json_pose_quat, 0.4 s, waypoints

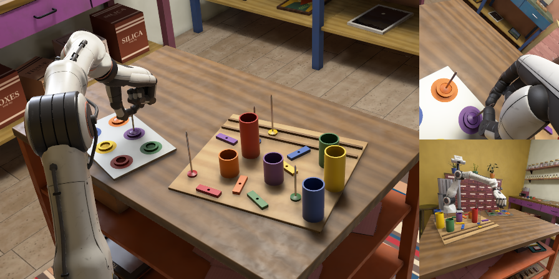R 618 397 70, 1 1 -100, 100 -2 1, 0, tips 25 56 154, 26 76 156, 9 64 89, -14 61 79, -31 60 72. Base. Camera -312 -599 902, 64 51 -57, 57 -82 -10
{"arm": {"position": [0.618, 0.397, 0.070], "rotation": [0.001, 0.713, 0.701, 0.006], "gripper": 0.000, "thumb": [0.025, 0.056, 0.154], "index": [0.026, 0.076, 0.156], "middle": [0.009, 0.064, 0.089], "ring": [-0.014, 0.061, 0.079], "little": [-0.031, 0.060, 0.072]}, "base": [0.000, 0.000, 0.000]}

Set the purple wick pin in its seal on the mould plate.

{"arm": {"position": [0.607, 0.398, 0.066], "rotation": [0.051, 0.712, 0.699, 0.056], "thumb": [0.026, 0.066, 0.150], "index": [0.028, 0.066, 0.151], "ring": [-0.014, 0.062, 0.079], "little": [-0.031, 0.059, 0.072]}}
